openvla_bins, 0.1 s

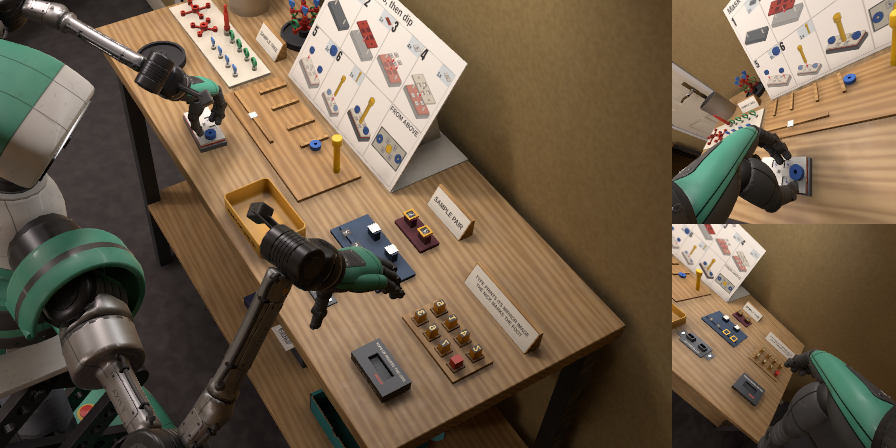R 19 110 1281, -1 67 75, 79 -45 41, 96, tips 15 -12 123, 21 106 124, 4 106 125, -13 107 122, -28 104 102. L -263 -204 1835, -2 67 74, -56 61 -56, 32, tips 15 -24 124, 23 -70 126, 7 -71 125, -10 -40 66, -21 -39 59. Base. Camera 1292, 1 -67 -75

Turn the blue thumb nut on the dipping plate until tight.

128 128 128 128 128 128 255 128 128 128 128 128 128 128 128 128 128 128 128 128 128 128 128 129 128 129 100 97 85 128 128 128 128 128 128 128 128 128 128 128 128 128 128 128 128 128 128
